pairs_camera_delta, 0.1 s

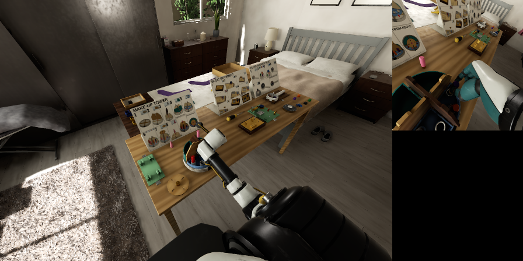R 93 74 822, -23 54 81, 64 -54 55, 5, tips 15 32 124, 16 60 125, 7 45 63, -10 43 56, -22 42 51. Base. Head -34 43. Camera 743, -3 -73 -69

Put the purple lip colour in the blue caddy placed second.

position x=-1 y=+3 z=+3 rotation rx=+0.0 ry=+0.0 rz=-0.1 grip=-5 thumb thumb_x=+5 thumb_y=+35 thumb_z=-17 index index_x=+7 index_y=-33 index_z=-18 middle middle_x=+0 middle_y=+0 middle_z=+0 ring ring_x=+0 ring_y=+0 ring_z=+0 little little_x=+0 little_y=+0 little_z=+0 | base forward=+0 left=+0 turn_left=+0.0
